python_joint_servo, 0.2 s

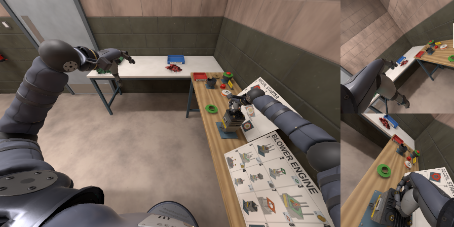R joints 72 28 -75 55 59 -52 24, 744 -215 1032, 0 0 -100, 99 13 0, 0, tips 16 35 107, 19 55 109, 6 45 69, -10 42 62, -21 41 56. L joints 37 66 -3 128 57 -77 33, 518 329 1326, 47 -4 -88, -88 8 -47, 96, tips 15 13 123, 24 -106 124, 6 -106 126, -10 -40 66, -22 -39 60. Torso joints 843. Base. Camera 127 22 1555, 66 19 -72, 27 -96 0
right.servo_j([1.254, 0.485, -1.310, 0.968, 1.031, -0.901, 0.417])
right.gripper.move(0.000)
right.move_thumb(0.016, 0.035, 0.107)
right.move_index(0.019, 0.055, 0.109)
right.move_middle(0.006, 0.045, 0.069)
right.move_ring(-0.010, 0.042, 0.062)
right.move_little(-0.021, 0.041, 0.056)
left.servo_j([0.646, 1.155, -0.053, 2.232, 0.991, -1.340, 0.580])
left.gripper.move(0.096)
left.move_thumb(0.015, 0.013, 0.123)
left.move_index(0.024, -0.106, 0.124)
left.move_middle(0.006, -0.106, 0.126)
left.move_ring(-0.010, -0.040, 0.066)
left.move_little(-0.022, -0.039, 0.060)
torso.move(0.843)
base.move(0.000, 0.000, 0.000)

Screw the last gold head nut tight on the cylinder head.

right.servo_j([1.254, 0.484, -1.310, 0.968, 1.030, -0.901, 0.419])
right.move_thumb(0.018, 0.034, 0.107)
right.move_index(0.018, 0.055, 0.109)
right.move_ring(-0.010, 0.042, 0.061)
left.servo_j([0.644, 1.156, -0.051, 2.231, 0.992, -1.338, 0.579])
left.move_ring(-0.010, -0.040, 0.065)
left.move_little(-0.021, -0.039, 0.059)
